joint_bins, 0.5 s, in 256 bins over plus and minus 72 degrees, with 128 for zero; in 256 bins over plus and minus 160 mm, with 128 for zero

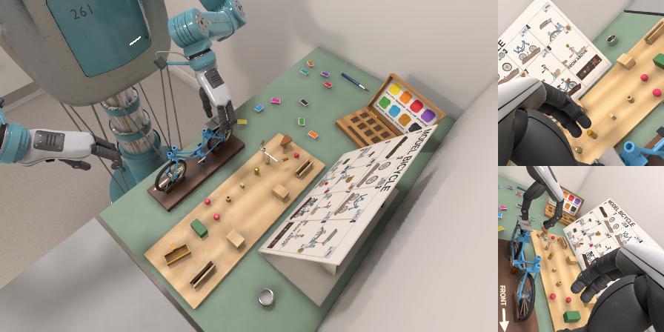R joints 8 50 -3 127 77 -72 -11, 371 -220 233, -2 23 -97, 67 73 16, 44, tips 15 17 125, 24 77 126, 7 76 125. L joints 32 21 -53 122 8 -96 54, 411 67 165, 1 -3 -100, -100 9 -1, 42, tips 15 -18 124, 24 -75 125, 7 -75 126. Torso joints 404. Base. Camera 797 -277 735, -34 43 -84, 74 67 5

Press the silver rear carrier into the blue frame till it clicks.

128 128 128 128 128 128 128 118 128 128 128 128 128 128 128 128 128 129 125 126 121 127 131 127 113 128 128 128 128 128 128 128 128 128 128 128 128 128
